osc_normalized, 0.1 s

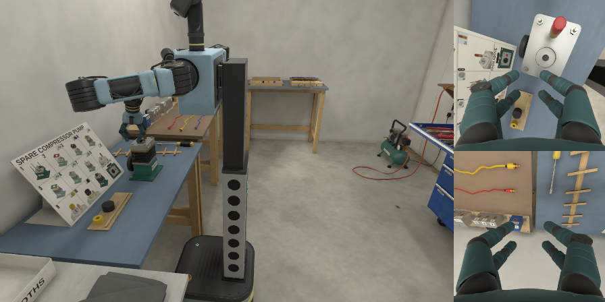R 369 -410 326, 32 -19 -93, 2 98 -19, 44, tips 19 -30 131, 19 30 131, -19 30 131, -19 -30 131. L 355 43 220, 20 -13 -97, -95 -28 -15, 31, tips 19 23 131, 19 -23 131, -19 -23 131, -19 23 131. Base. Camera -204 1111 667, 11 -90 -42, -99 -12 0

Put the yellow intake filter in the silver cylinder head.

[0.000, 0.000, 0.000, 0.000, 0.000, 0.000, 0.21, 0.000, 0.000, 0.000, 0.000, 0.000, 0.000, 0.000, 0.000, 0.000, 0.000, 0.000, 0.000, 0.012, 0.167, -0.014, -0.008, 0.009, 0.130, 0.45, 0.000, 0.000, 0.000, 0.000, 0.000, 0.000, 0.000, 0.000, 0.000, 0.000, 0.000, 0.000, 0.000, 0.000, 0.000]
